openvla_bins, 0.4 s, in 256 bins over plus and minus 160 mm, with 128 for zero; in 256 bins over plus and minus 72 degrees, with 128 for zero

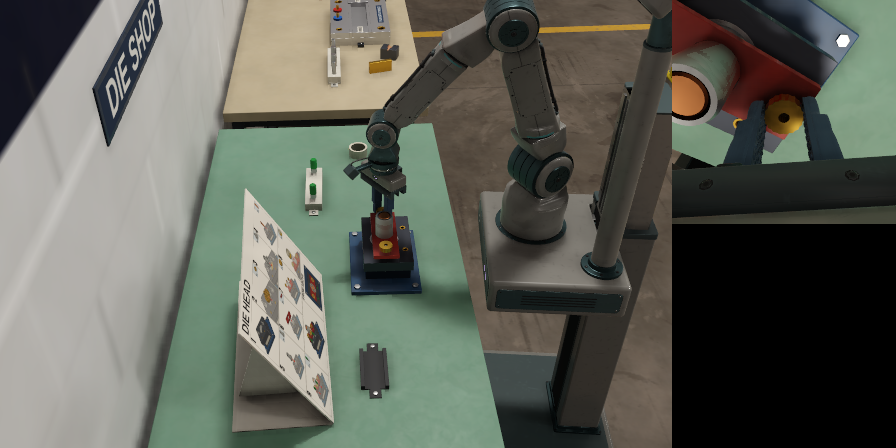R 110 -31 1733, 3 79 62, -59 -48 64, 29. Base. Camera 1155, -3 -79 -62

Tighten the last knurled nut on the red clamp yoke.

128 128 128 128 139 136 98 128 128 128
